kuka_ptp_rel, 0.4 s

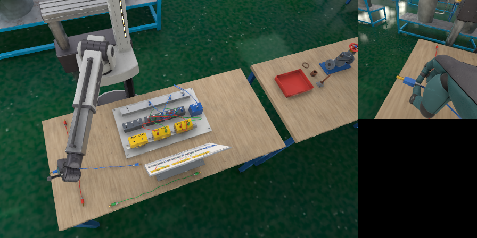R joints 24 81 207 -34 -103 168, 568 -382 920, 6 -47 -88, -99 5 -10, 0, tips 17 37 104, 20 56 103, 7 32 73, -8 29 65, -17 31 58. Torso joints 708. Base. Camera 1047 14 2276, -37 23 -90, 36 93 9

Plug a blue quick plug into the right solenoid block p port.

PTP_REL {A1 4.50, A2 2.72, A3 -57.5, A4 -0.59, A5 0.26, A6 -2.25}
SET_thumb({thumb_x 0.0, thumb_y 1.8, thumb_z -0.6})
SET_index({index_x 0.5, index_y -1.3, index_z -1.1})
SET_middle({middle_x 0.1, middle_y 0.6, middle_z -2.2})
SET_little({little_x 0.5, little_y -0.1, little_z -2.0})
